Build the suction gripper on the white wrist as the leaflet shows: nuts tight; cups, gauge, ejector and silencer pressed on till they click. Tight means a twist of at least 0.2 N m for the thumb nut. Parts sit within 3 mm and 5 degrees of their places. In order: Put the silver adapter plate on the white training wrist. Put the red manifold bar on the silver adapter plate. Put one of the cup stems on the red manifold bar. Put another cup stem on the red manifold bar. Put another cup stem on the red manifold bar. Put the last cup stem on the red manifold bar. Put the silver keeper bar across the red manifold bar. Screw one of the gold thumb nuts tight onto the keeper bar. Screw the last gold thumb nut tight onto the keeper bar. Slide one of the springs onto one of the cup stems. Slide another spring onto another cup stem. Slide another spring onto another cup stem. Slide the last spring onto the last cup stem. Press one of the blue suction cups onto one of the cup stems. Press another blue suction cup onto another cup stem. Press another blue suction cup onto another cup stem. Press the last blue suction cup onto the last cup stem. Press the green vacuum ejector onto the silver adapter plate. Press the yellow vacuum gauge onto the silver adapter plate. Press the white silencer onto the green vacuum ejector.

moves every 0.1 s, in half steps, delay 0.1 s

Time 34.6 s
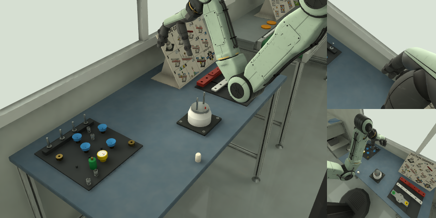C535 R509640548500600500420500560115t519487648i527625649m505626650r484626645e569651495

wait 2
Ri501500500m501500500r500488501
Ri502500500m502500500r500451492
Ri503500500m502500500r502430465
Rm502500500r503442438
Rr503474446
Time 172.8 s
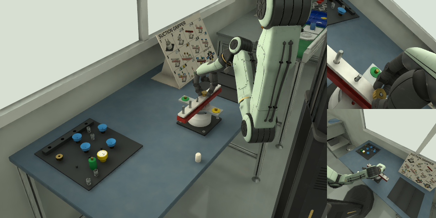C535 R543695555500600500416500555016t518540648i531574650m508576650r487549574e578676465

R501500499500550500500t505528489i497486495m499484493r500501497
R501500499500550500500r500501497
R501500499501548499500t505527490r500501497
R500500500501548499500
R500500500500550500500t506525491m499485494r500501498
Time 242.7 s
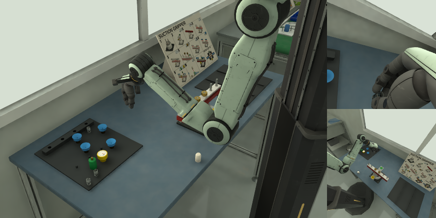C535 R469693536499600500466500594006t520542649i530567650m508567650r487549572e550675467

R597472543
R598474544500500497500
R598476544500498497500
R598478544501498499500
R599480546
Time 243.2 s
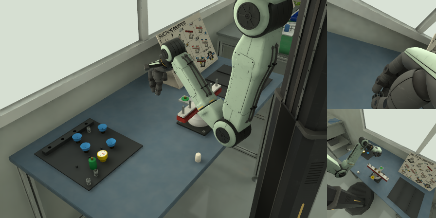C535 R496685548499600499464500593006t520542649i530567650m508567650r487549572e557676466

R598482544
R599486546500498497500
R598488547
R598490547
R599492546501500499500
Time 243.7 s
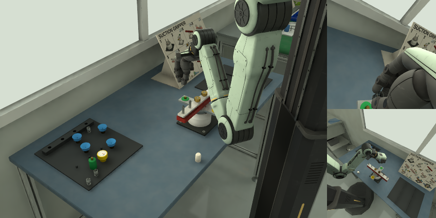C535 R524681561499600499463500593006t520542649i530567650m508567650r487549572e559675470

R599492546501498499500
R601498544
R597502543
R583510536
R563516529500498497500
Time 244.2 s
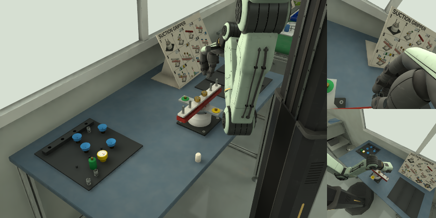C535 R551680573499600500462500592006t520542649i530567650m508567650r487549572e564674479

R537518518
R514516506
R503510500
Rt500506498i500498500m500498499r500501499
hold
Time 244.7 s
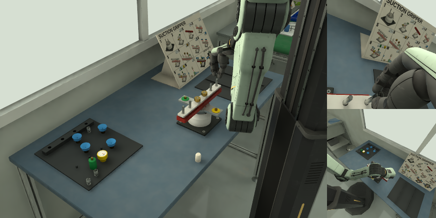C535 R559684576500600500461500592006t520542649i530567650m508567650r487549572e565674480

hold
R500502500501500501500
R497504500504502502500
R497508500
R499514499500500500500
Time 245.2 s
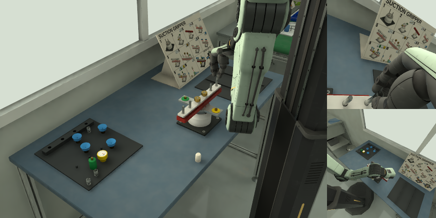C535 R558684576499600501461498592006t520543648i531567650m508568650r487550571e565674478

R500524500
R500530500
R500532500
R500530500
R500522500
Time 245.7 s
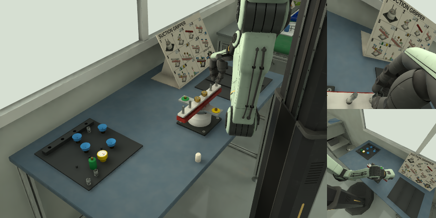C535 R558692576499600501461499592006t520543648i531567650m508568650r487550571e564675474

R500510500
R500504500
hold
hold
Rt500503499
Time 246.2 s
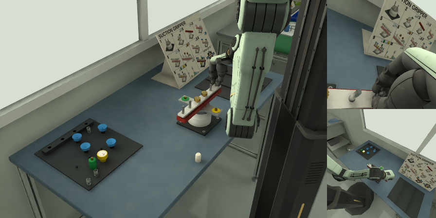C535 R558694576499600501461499592006t520543648i531567650m508568650r487550571e564675473

R500498500t500501500i500499500m500499500
Rt500499500i500501500m500501500
hold
Ri500501500m500501500
Rt500499500i500502500m500501500
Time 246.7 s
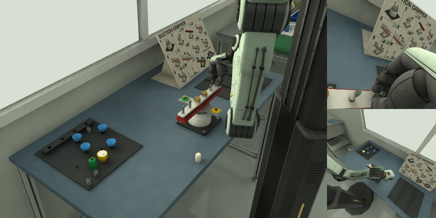C535 R558694576499600501461499592009t520541648i531568650m509569650r487550571e564675473

R500498500t500497500i500504500m500504500
R500494500t500496500i500504500m500505500
R501476499i500505500m500505500r500499503
R499456499500498500500t500499500i500502500m500502500r500499505
R485448495500494500500t500499500i500503500m500502500r500499506
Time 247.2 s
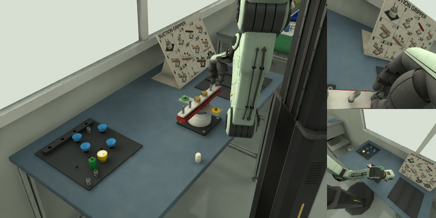C535 R558690576499600501461498592018t520537648i531574650m509574650r487550573e564675476

R468450491500488500500r500499505
R443462481500476500500
R419474473499466501500r500500502
R411486472499464501500r500500501
R409492473500464500500
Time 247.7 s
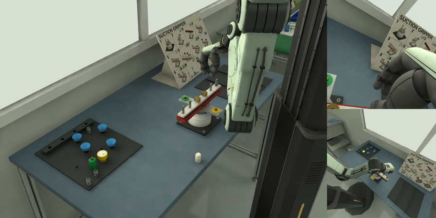C535 R546680572499600501446498584020t520537648i531576650m509576650r487548579e563674480

R411498472500462500500
R410500471499462501500
R410502471499464501500
R410504471499462501500
R410506471499462501500
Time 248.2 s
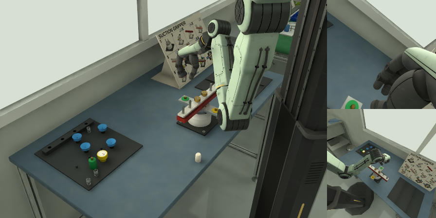C535 R519679563500600501418499557020t520537648i531576650m509576650r487548579e557673482

R411506472499464501500
R411508472500464503500
R410512471500462503500
R408514472499462501500
R408516472499464501500
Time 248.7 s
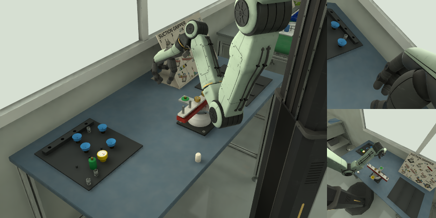C535 R494681555500600500403500525020t520537648i531576650m509576650r487548579e550671487

R408518472500464503500
R410522471500462503500
R411524472500462503500
R410524471500464503500
R410526471501464501500
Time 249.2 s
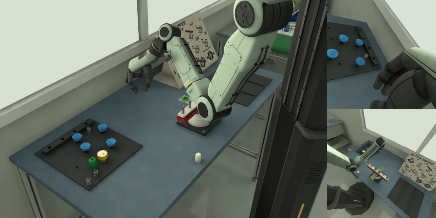C535 R469687548500600500401500489020t520537648i531576650m509576650r487548579e539668492

R408530472500464500500
R408532472499464501500
R410532471500462503500
R410534471500462503500
R411536472500464503500
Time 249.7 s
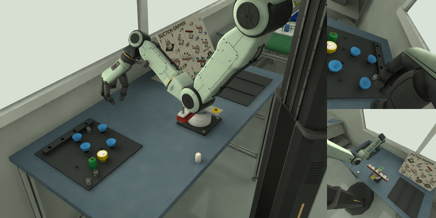C535 R444696539501600500411500455020t520537648i531576650m509576650r487548579e523660499

R418536474501468501500
R426534477501472501500
R436534479500474503500
R444536483500478503500
R454536487501482501500
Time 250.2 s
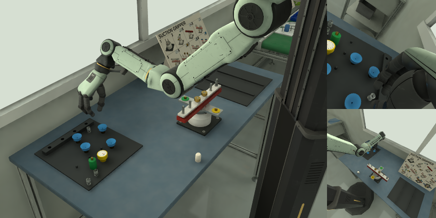C535 R423705533501600499427500431020t520537648i531576650m509576650r487548579e506647504

R469530490501488501500
R485522495501494501500
R496512498
hold
hold
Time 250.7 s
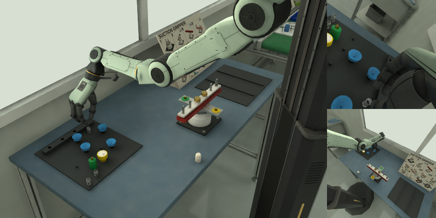C535 R417711531501600500433500426020t520537648i531576650m509576650r487548579e501642506

hold
hold
hold
R500520500499500501500
R503542500
R501550501
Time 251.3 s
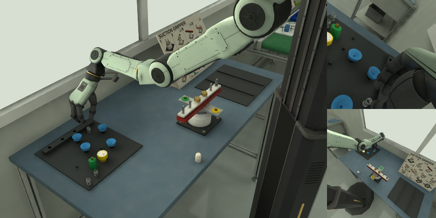C535 R417715531500600500433500426020t520537648i531576650m509576650r487548579e501640506

R499548501t500501501i500497500m500498500
R500534500t500504501i500493500m500494500
R501518499t500505500
R500508500t500507500i500494500m500494500
Rt500505499i499497499m500498499
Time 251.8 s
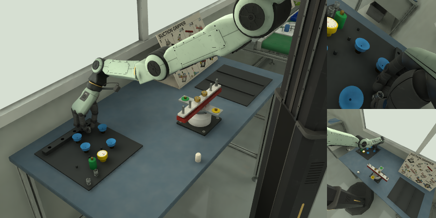C535 R418724531500600499433499426012t520540649i531570651m509571650r487548579e498636509

Rt500506498i499496498m499498498r500500497
Ri499497499m499498499r500500496
Rt500506498i500496499m500497499
Rr500500497
Rm500497499r500500497
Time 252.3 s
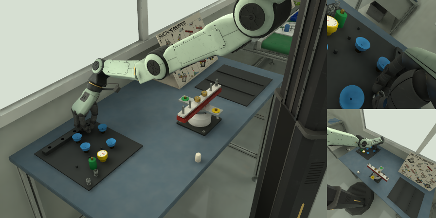C535 R417724531500600500433499426006t520543648i531568650m508569650r487548576e497636509

Rr500501497
R500496500
R503480500
R507464502500502500500r500501499
R520460504500506500500
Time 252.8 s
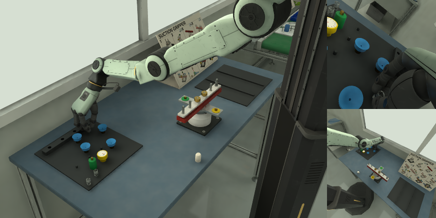C535 R418721531500600500433500426006t519543648i531567650m508569650r487549572e500640507

R529464506500510500500
R534470508500512500500
R536470511499514499500
R549470513499518499500
R563472516500522500500
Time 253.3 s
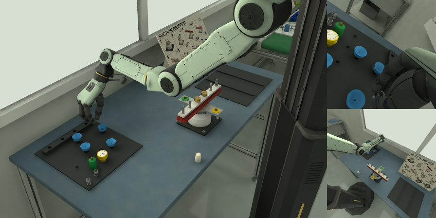C535 R426711534499600500425500434005t519543648i531567650m508569650r487550571e513653501

R574474517500524500500
R582472520499528499500
R589472522499532499500
R595472525499534499500
R598472526499534499500
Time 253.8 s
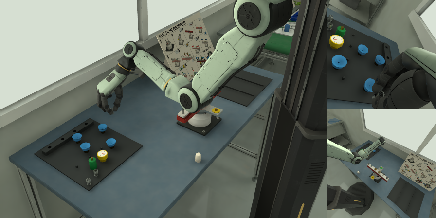C535 R448704539499600501410499456005t519543648i531567650m508569650r487550571e532665493

R598474526499534499500
R598474526499534499500
R598474526500536497500
R598474526499536496500
R598476526499534499500
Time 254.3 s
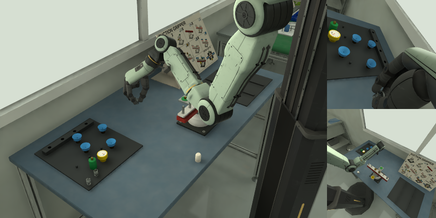C535 R475696546499600500401499489005t519543648i531567650m508569650r487550571e547671485

R599476527499534499500
R600476526500534497500
R599476527500536497500
R598478526499536499500
R598478526499536499500
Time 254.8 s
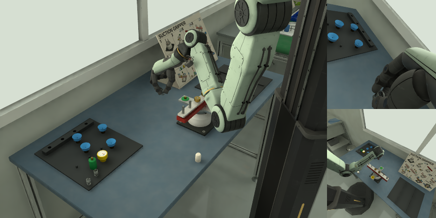C535 R503689553498600500402498522005t519543648i531567650m508569650r487550571e556674479

R599478527500536497500
R602478527499534496500
R600478526499534496500
R599480527500536497500
R599484527499536499500
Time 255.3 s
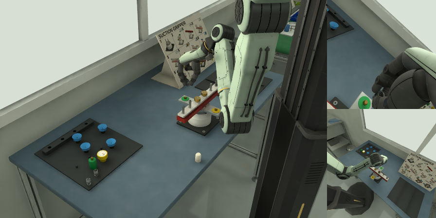C535 R530682560499600500415499553005t519543648i531567650m508569650r487550571e562674478

R595490525499534499500
R577500520500528497500
R554508516500520497500
R528512507500510497500
R511512503
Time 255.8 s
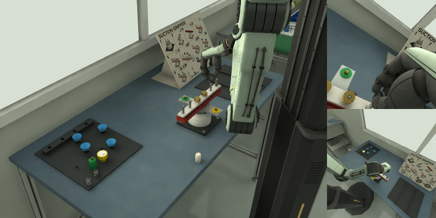C535 R550682566499600500431499573005t519543648i531567650m508569650r487550571e565674478

Rt501505499i499496499m500497499
hold
hold
hold
R500506500
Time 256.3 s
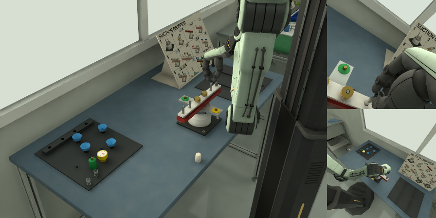C535 R551683566500600500432500573005t520543649i531567650m508568650r487550571e565674477

R501512501501502501500
R503514500
R501516499
R500522500
R500530500
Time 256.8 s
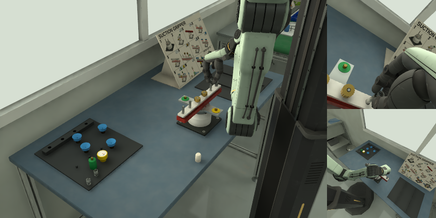C535 R551687566499600501432499573005t520543649i531567650m508568650r487550571e564675475

R500532500
R501532499
R501522499
R501510499
R500504500
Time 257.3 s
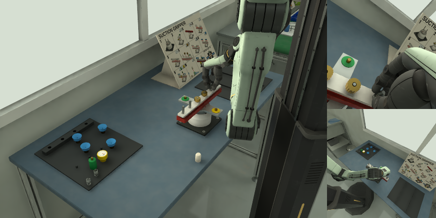C535 R551694566499600501432499573005t520543649i531567650m508568650r487550571e564675471

hold
hold
hold
Rt501503499i499498499m500499499
R501498499t501500500i500499500m500499500
Rt500499500i500501500m500501500
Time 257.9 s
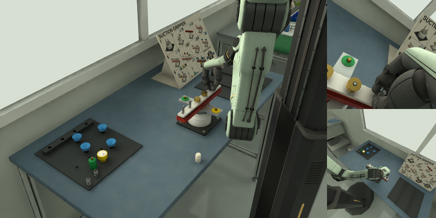C535 R551694566499600501432499573006t520543649i531568650m508569650r487550571e564675471

hold
Rt500499500i500501500m500501500
R500498500t500498500i500501500m500501500
Rt500495500i500505500m500505500
R500496500t500496500i499507499m500506499r500499504
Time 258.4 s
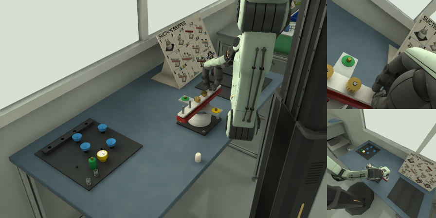C535 R551694566499600501432499574012t520540649i532570650m508572650r487550571e564675471

R500476500i499505500m500504500r500499506
R499454499t499500500i500501500m500500501r500499506
R488450492500498500500t500499500i500501500m500500501r500499504
R473456484500494500500
R444472467500490500500t500499500i500501500m500501499
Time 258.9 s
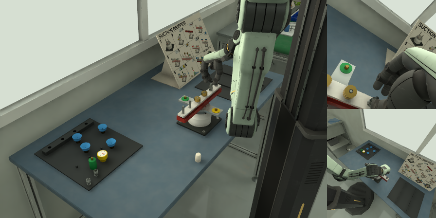C535 R548684564499600501431499572019t520537649i531576650m508575651r487548579e564675475

R418490453500486500500r500500501
R408504445500484500500
R410508444499484501500
R410512444499484501500
R411514442499484501500
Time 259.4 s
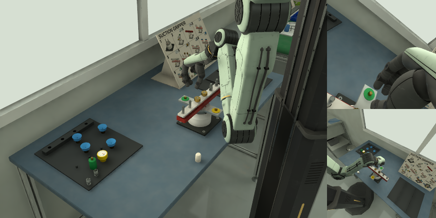C535 R524684550500600501421500561020t520537649i531576650m508576650r487548580e561676465

R412514439500484503500
R412514439500484503500
R413516438500484503500
R415516437500484503500
R415516434499484501500
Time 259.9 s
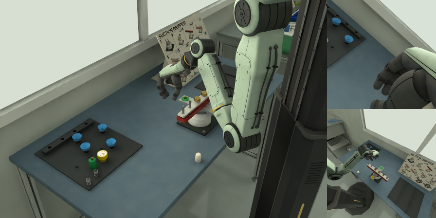C535 R500688533500600501413500549020t520537649i531576650m508576650r487548580e563676457

R416516433499484501500
R419516430500484503500
R421518429500484503500
R422520427499484501500
R422520427499484501500
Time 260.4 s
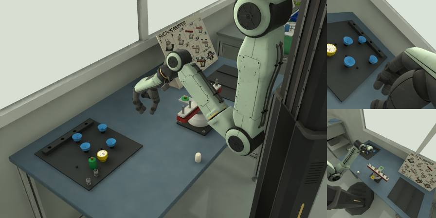C535 R478693513501600501406501535020t520537649i531576650m508576650r487548580e564676457

R425522428498484504500
R426522426498482504500
R429522424499484501500
R428522422499484501500
R430526421499484501500
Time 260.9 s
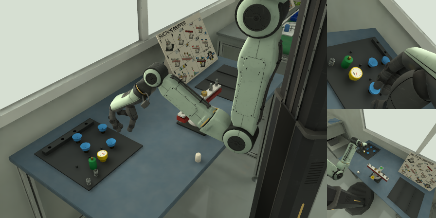C535 R457699492501600501402501520020t520537649i531576650m508576650r487548580e560676460

R430526421500484503500
R432530421499484501500
R435532424499486501500
R444534434497488503500
R459536448497490503500
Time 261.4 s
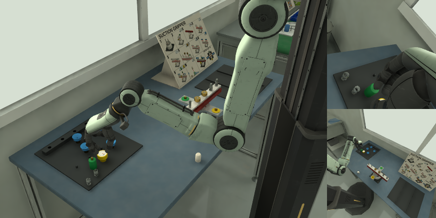C535 R440707471501600500400501507020t520537649i531576650m508576650r487548580e550675461

R476530470500494503500
R489520488
R497510497499498501500
hold
hold
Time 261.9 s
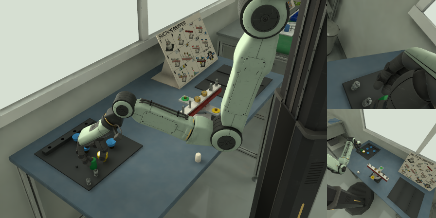C535 R436712467500600500400500503020t520537649i531576650m508576650r487548580e549675460

hold
hold
R500520497
R500540497
R501550499
R500550500t500502500i500498500m500499500
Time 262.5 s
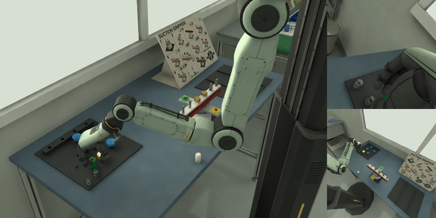C535 R436717467500600500400500503020t520537649i531576650m508576650r487548580e551675460

R500536500t500505500i500495500m500496500
R500518500t500505500i500494500m500496500
R500506500t500505500i500494500m500495500
Rt500504500m500495500
Rt500502500m500499500
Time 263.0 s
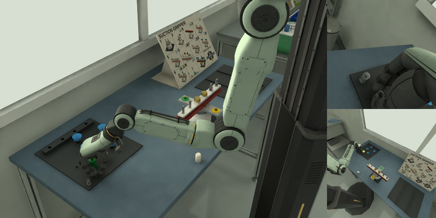C535 R436724467500600500400500503009t520542649i531569650m508571650r487548580e552676460

Rt500504498i499498499m500499499r500500497
Rr500500496
Rt500506498i499496499m500497499
Rt500504500i500497500r500500496
Rr500501497
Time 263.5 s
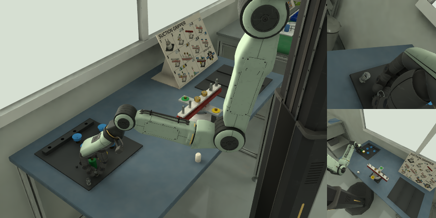C535 R436724467500600500400500503006t519544648i531568650m508570649r487548576e552676460

R500496500
R500476500
R501452501500502500500
R504426504500504500500m500499500
R508410512500506500500t501503499r500500501
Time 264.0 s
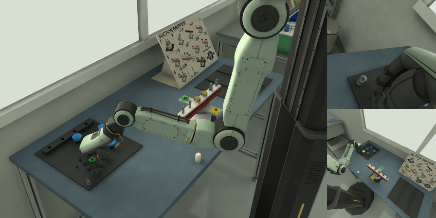C535 R437717467500600500400500504006t519543649i531568651m508570650r487549573e551675460

R520410528500512500500t501502499i499499499
R529420544500518500500r500500502
R542444562500524497500i500499499
R554468575500530497500t501505499i500497499m500498499
R559486581501532499500t500506499r500500499
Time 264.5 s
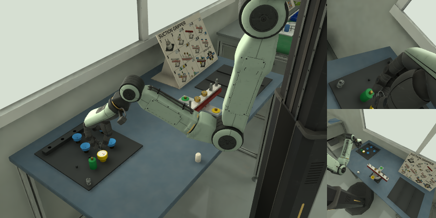C535 R445696479499600500402499521007t520543649i531568650m508570650r487549575e553676461

R562494584501532499500m499497499r500500498
R564496585501530499500r500501497
R566498583500526497500
R566496580500522497500t501504498m500498499
R569492578501518499500t501503499
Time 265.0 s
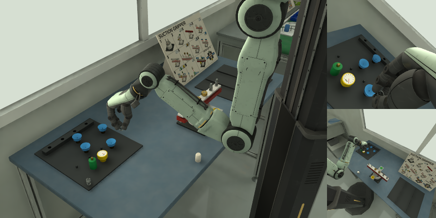C535 R462695501499600499411500546006t520544649i531568650m508570650r487550572e561676459

R576488574501514499500r500499501
R581484567501510499500t500505499
R583482560r499500500
R586482555
R588480548503496497500r500501499
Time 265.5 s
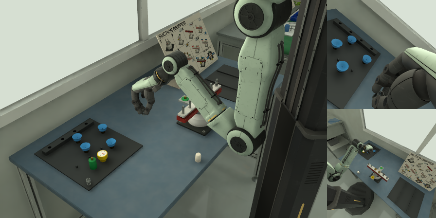C535 R484690520499600499416499554006t519544649i531568650m508570650r486550573e565676455

R587478541503492497500
R585478532500492497500
R583476528500490497500
R585478523500488497500
R587480519500486497500
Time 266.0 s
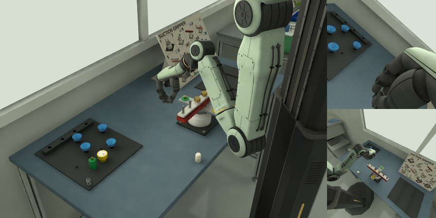C535 R507684529499600500412499547006t519544649i531568650m508570650r486550572e563676454

R583484518500486497500
R569494514500490497500
R552506510499492499500
R528512505
R511512501499498496500
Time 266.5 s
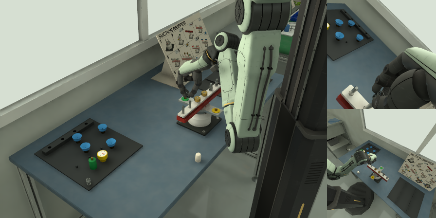C535 R524682532498600501408498538006t519544649i531568650m508570650r486550572e562676457

Rt501504499
R501502501r500499500
Rr500499501
hold
R500500500
